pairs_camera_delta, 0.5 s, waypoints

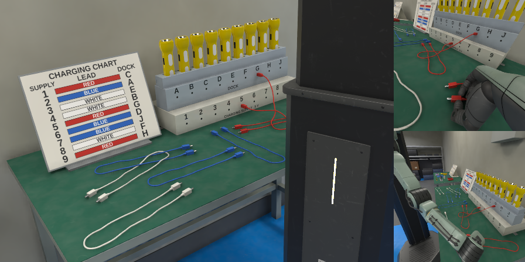R 549 -79 1584, -15 99 4, -86 -15 49, 4, tips 23 38 129, 24 69 131, 8 53 90, -14 48 79. Base. Camera 599, -7 -91 -40

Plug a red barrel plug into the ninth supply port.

position x=+0 y=+1 z=+1 rotation rx=+0.0 ry=+0.0 rz=+0.1 grip=-4 thumb thumb_x=+1 thumb_y=+12 thumb_z=-4 index index_x=+2 index_y=-12 index_z=-5 middle middle_x=+0 middle_y=-1 middle_z=-8 ring ring_x=+0 ring_y=+0 ring_z=-6
